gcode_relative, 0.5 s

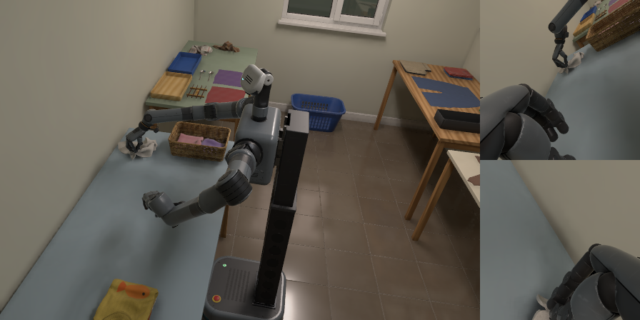R 729 -298 852, 3 2 -100, 80 60 4, 0, tips 15 38 122, 23 45 123, 6 54 124, -13 48 121. L 412 274 983, 14 -20 -97, -55 80 -24, 28, tips 17 -25 124, 25 -68 125, 6 -69 124, -15 -69 121. Base. Camera -18 1423 2098, 7 -82 -57, -98 -15 9

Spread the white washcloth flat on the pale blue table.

T1 G91 G1 X-7.8 Y5.7 Z47.3 A0.7 B-1.3 C-0.1 S0.0
T2 G91 G1 X0.0 Y0.0 Z0.0 A0.0 B0.0 C0.0 S27.4
